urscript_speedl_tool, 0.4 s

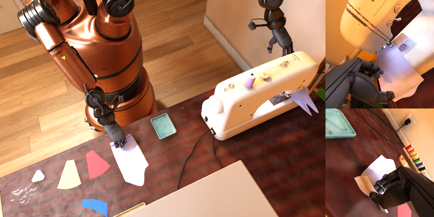R -219 882 407, -1 100 -2, 53 -1 -85, 2, tips 14 28 103, 17 43 104, 3 43 105, -11 39 102. L 399 749 701, 1 100 1, -59 0 81, 42, tips 12 -12 104, 18 -67 105, 3 -67 105, -10 -68 102. Camera 1635, -6 85 53, 100 7 0

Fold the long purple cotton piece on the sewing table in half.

speedl(in_tool([-0.002, -0.033, -0.098, 0.00, 0.00, 0.00]), a=5) # right
rq_move(255) # right
set_thumb([0.000, 0.003, 0.002]) # right
set_index([-0.001, -0.006, 0.001]) # right
set_middle([0.000, 0.000, 0.000]) # right
set_ring([0.000, 0.000, 0.000]) # right
speedl(in_tool([0.000, 0.000, 0.000, 0.00, 0.00, 0.00]), a=5) # left
rq_move(120) # left
set_thumb([0.000, 0.000, 0.000]) # left
set_index([0.000, 0.000, 0.000]) # left
set_middle([0.000, 0.000, 0.000]) # left
set_ring([0.000, 0.000, 0.000]) # left
